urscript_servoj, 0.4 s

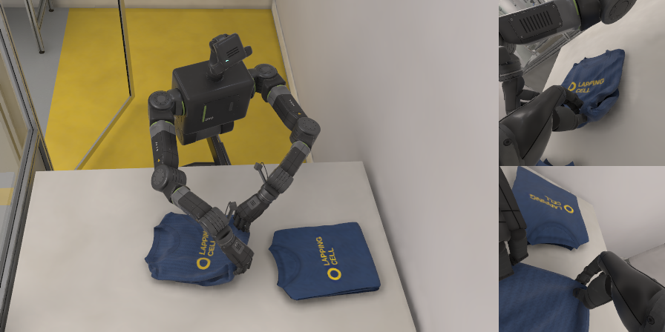R joints 90 18 -38 44 60 -80 -25, 734 -204 892, -2 -3 -100, 79 61 -4, 3, tips 15 29 124, 22 47 125, 7 48 125, -13 47 122, -28 49 109. L joints 99 4 -75 57 102 -67 -35, 589 -116 893, 0 -6 -100, -9 99 -6, 1, tips 14 -47 124, 21 -64 125, 4 -63 125, -13 -57 122, -28 -59 109. Torso joints 166. Base. Camera 1508 -691 2465, -55 34 -76, 45 89 8
servoj([1.5772, 0.3202, -0.6714, 0.7602, 1.0422, -1.4000, -0.4323]) # right
rq_move(247) # right
set_thumb([0.015, 0.029, 0.124]) # right
set_index([0.022, 0.047, 0.125]) # right
set_middle([0.007, 0.048, 0.125]) # right
set_ring([-0.013, 0.047, 0.122]) # right
set_little([-0.028, 0.049, 0.109]) # right
servoj([1.7278, 0.0623, -1.3112, 1.0000, 1.7879, -1.1771, -0.6072]) # left
rq_move(252) # left
set_thumb([0.014, -0.047, 0.124]) # left
set_index([0.021, -0.064, 0.125]) # left
set_middle([0.004, -0.063, 0.125]) # left
set_ring([-0.013, -0.057, 0.122]) # left
set_little([-0.028, -0.059, 0.109]) # left
set_torso([0.166])
set_base([0.000, 0.000, 0.0000])

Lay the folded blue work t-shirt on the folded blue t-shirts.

servoj([1.5681, 0.3346, -0.6682, 0.7950, 1.0439, -1.4098, -0.4184]) # right
rq_move(255) # right
set_thumb([0.019, 0.065, 0.109]) # right
set_index([0.018, 0.029, 0.115]) # right
set_middle([0.005, 0.038, 0.120]) # right
set_little([-0.027, 0.049, 0.109]) # right
servoj([1.7316, 0.0681, -1.3143, 1.0227, 1.7829, -1.1728, -0.5895]) # left
rq_move(255) # left
set_thumb([0.019, -0.079, 0.107]) # left
set_index([0.020, -0.045, 0.119]) # left
set_middle([0.004, -0.052, 0.121]) # left
set_ring([-0.013, -0.058, 0.122]) # left
set_little([-0.028, -0.060, 0.109]) # left
set_base([0.048, 0.027, 0.0241])
